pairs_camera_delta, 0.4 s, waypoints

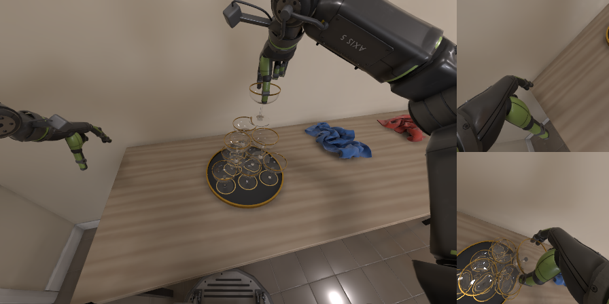R 101 -176 441, 1 70 71, 9 -71 70, 78, tips 15 0 124, 24 92 126, 6 95 125, -11 43 56, -22 42 51. L -418 -1 483, -1 70 71, 0 71 -70, 96, tips 15 12 123, 24 -105 124, 7 -106 125, -10 -40 66, -21 -40 59. Base. Head 0 45. Camera 544, 0 -70 -71

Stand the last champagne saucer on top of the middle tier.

R: position x=-31 y=+26 z=-5 rotation rx=-0.1 ry=-0.5 rz=-0.5 grip=-15 thumb thumb_x=+0 thumb_y=+13 thumb_z=+1 index index_x=-1 index_y=-8 index_z=+0 middle middle_x=+0 middle_y=-7 middle_z=-1 ring ring_x=+0 ring_y=+0 ring_z=+0 little little_x=+0 little_y=+0 little_z=+0 | L: position x=+0 y=+0 z=+0 rotation rx=+0.0 ry=+0.1 rz=+0.1 thumb thumb_x=+0 thumb_y=+0 thumb_z=+0 index index_x=+0 index_y=+0 index_z=+0 middle middle_x=+0 middle_y=-1 middle_z=+0 ring ring_x=+0 ring_y=+0 ring_z=+0 little little_x=+1 little_y=+0 little_z=-1
